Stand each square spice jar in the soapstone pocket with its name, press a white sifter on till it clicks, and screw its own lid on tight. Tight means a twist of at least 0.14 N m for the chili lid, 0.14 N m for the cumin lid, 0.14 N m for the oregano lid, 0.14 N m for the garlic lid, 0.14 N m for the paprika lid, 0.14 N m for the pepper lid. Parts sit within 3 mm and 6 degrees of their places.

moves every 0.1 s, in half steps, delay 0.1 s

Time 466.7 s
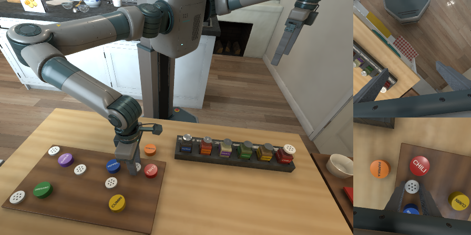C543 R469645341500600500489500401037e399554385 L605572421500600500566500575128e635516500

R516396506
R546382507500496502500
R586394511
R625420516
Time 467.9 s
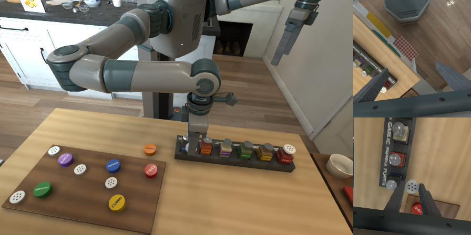C543 R521620346499600501493501400037e438559363 L605572421500600500566500575128e635516500

R673488523
R673488523500496500500
R671490523
R665490521498496498500
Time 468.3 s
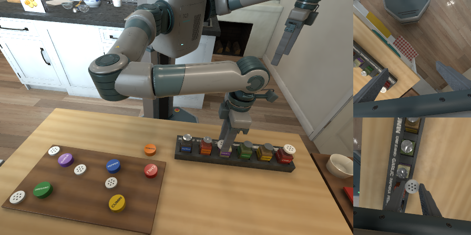C543 R548619349500600501495501400037e464561358 L605572421500600500566500575128e635516500

R653490519e654494513
R629490516498496498500e633492518
R598490513e603490517
R566494510
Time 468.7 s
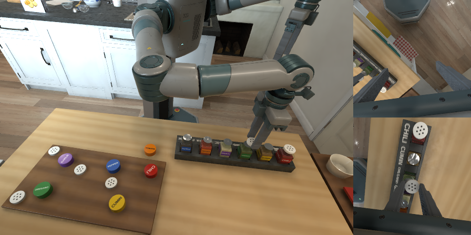C543 R573618352499600501497501400037e489560359 L606572421500600500566500575128e635516500

hold
hold
hold
hold
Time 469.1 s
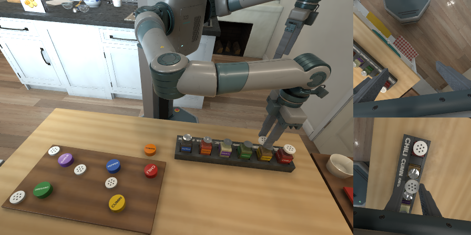C543 R582617353500600500498500400037e497559360 L605572421500600500566500575128e635517500

hold
R510500502
R522504501
R532508501
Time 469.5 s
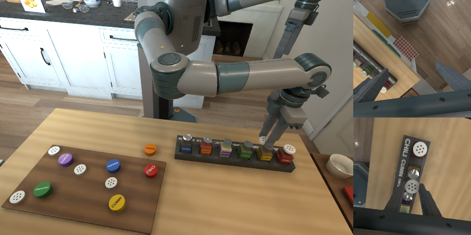C543 R583617353500600500497500400037e498559360 L605572421500600500566500575128e635517500

R536512501
R530516501
R522520501
R512522504
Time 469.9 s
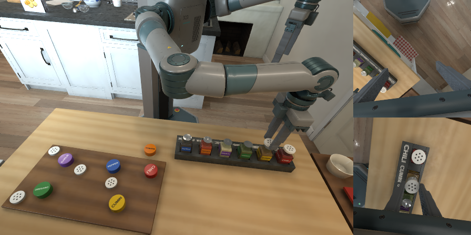C543 R588620352500600500498500400037e503560362 L606572421500600500566500575128e635517500

R506522504
R500522502
R500522502
R498522502
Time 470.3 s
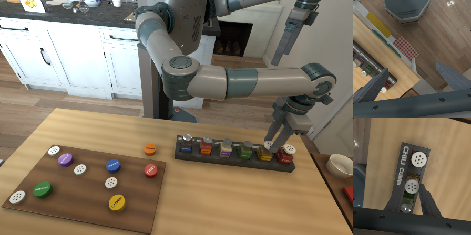C543 R589624353500600500498500400037e504562362 L605572421500600500566500575128e635517500

R500520502
hold
hold
R500508502
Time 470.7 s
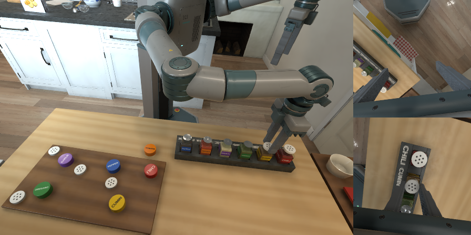C543 R589625353500600500497500400037e504563362 L605572421500600500566500575128e635517500

R500504502
R500502502
hold
hold
R500498502
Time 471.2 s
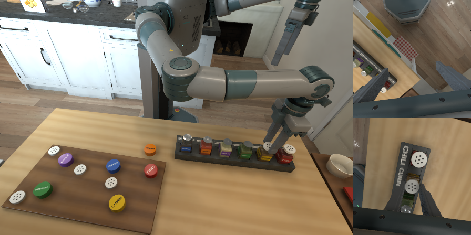C543 R589625353500600500498500400037e505563363 L605572421500600500566500575128e635517499

hold
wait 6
R500498502500500500515
hold
hold
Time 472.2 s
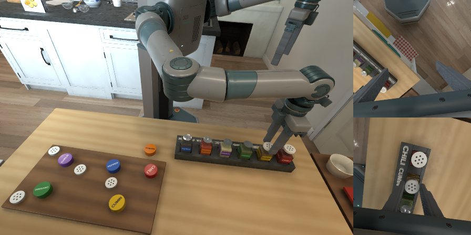C543 R589625352500600500497500400053e505563363 L605572421500600500566500575128e635517500

R494484502
R488464502498502500500
R460448495498508500500
R420440488500514500500
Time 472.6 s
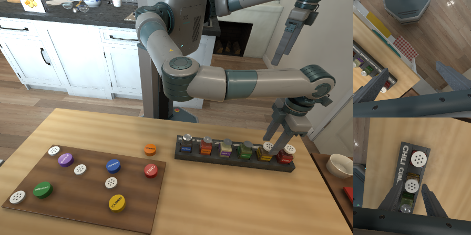C543 R588623352500600500497500400052e504562362 L605572421500600500566500575128e635517500

R377452480500520500500
R347472473500524500500
R331492471500526500500
R325508469502526500500
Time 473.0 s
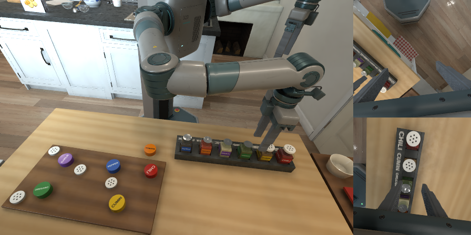C543 R573616349500600499488499401052e488559359 L605572421500600500566500575128e635517500

R325516471502526500500
R325520471502526502500
R325520471500528502500
R323520471500528502500
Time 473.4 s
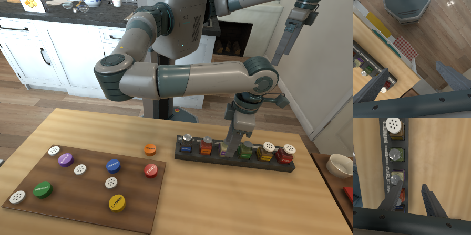C543 R545618344501600500474500403052e461561358 L605572421500600500566500575128e635517500

R323520469500528502500
R325520469502526500500
R325520471502526500500
R325520471500526500500
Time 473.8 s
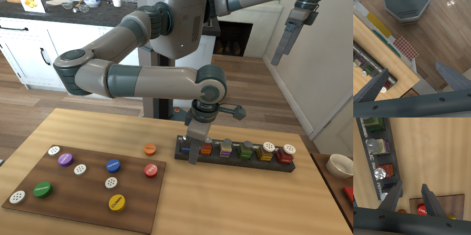C543 R517622339500600500459500409052e435561364 L605572421500600500566500575128e635517500

R325520471500528502500
R325520469500528502500
R327520469500528502500
R327524469500526502500
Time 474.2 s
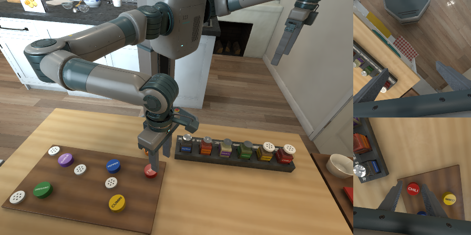C543 R489625334500600500446500416052e414559374 L605572421500600500566500575128e635517500

R335530471500526500500
R347538475498526500500e432484558
R377542480498524500500e451490543
R414544487498518502500e471498527
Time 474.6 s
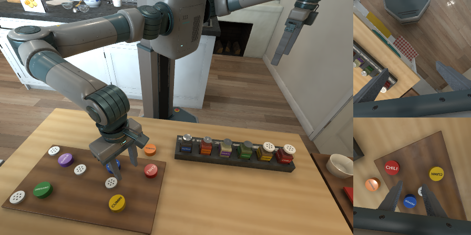C543 R462630329500600501434501425052e399555386 L605572421500600500566500575128e635517500

R450534494498512502500
R476520497
R490508500
R496500502500502500500
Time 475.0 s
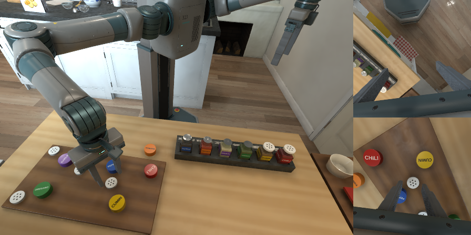C543 R451637327500600500428500430052e395554390 L605572421500600500566500575128e635517500

hold
R500498502
Re506490494
R502510502
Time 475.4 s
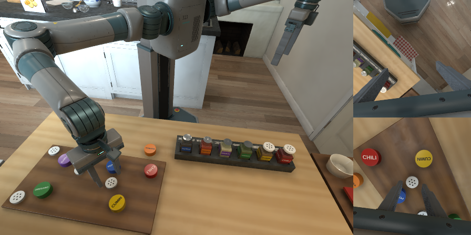C543 R451637327500600500428500431052e395554390 L605572421500600500566500575128e635517500

R502528502
R500542502
R500544502
R498534502
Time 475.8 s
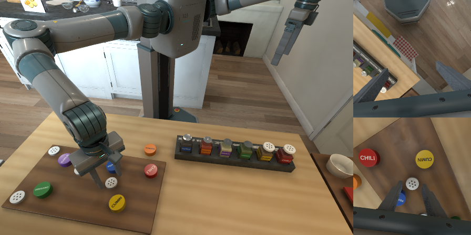C543 R451641327500600500428500431052e396553389 L605572421500600500566500575128e635516500

R500518502
hold
hold
hold
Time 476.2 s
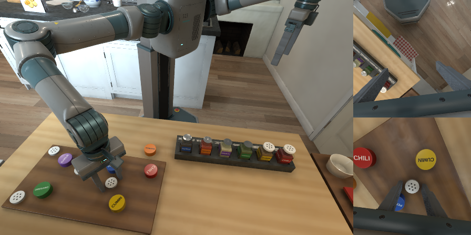C543 R451645326500600500428500431052e397553388 L605572421500600500566500575128e635516500

R500498502500500500460
R500498502500500500460
R500498502500500500460
R500498504500500500490
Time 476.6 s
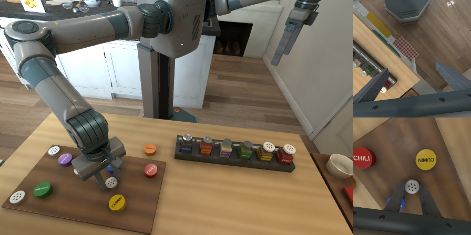C543 R451645326500600500428500431038e397553388 L605572421500600500566500575128e635516500

R502492504500500500490
R508472506500498500490
R524450507500496500500
R561432516500488500500
R601426527500478500500
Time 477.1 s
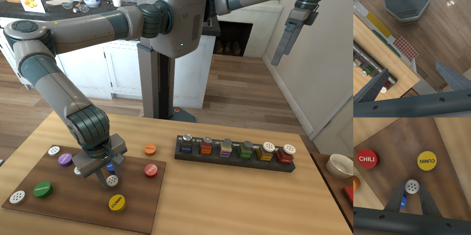C543 R453641327500600500429500430038e397553388 L605572421500600500566500575128e635516500

R637432536500468500500
R657442541500460500500
R667452543500456500500
R671460545500454500500
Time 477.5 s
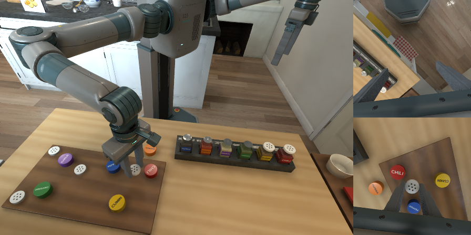C543 R474631332500600500442500419038e403555382 L605572421500600500566500575128e635516500

R671462545500454500500e612520427
R673464545500454500500e626516428
R673464545500454500500e636510432
R673464545500454498500
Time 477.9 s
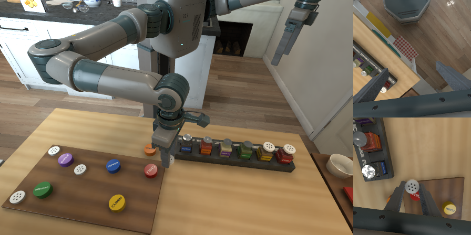C543 R502625338500600500464500407038e420558371 L605572421500600500566500575128e635516500

R673464547500454500500
R673464547500454498500
R673464547500454498500
R671468545500456498500
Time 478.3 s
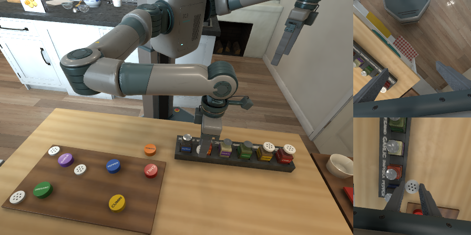C543 R530620345500600500489500401038e443559361 L605572421500600500566500575128e635516500

R663472543500456498500e664490481
R647480540498458500500e648490492
R615492533498464500500
R583500524498474498500
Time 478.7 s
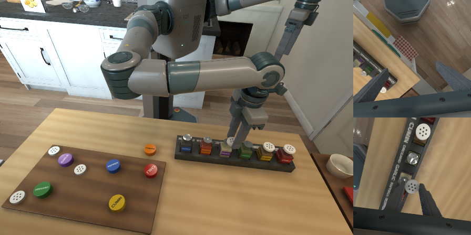C543 R555617351499600500514501401038e469559357 L606572421500600500566500575128e635517500

R546504515500484498500
hold
hold
hold
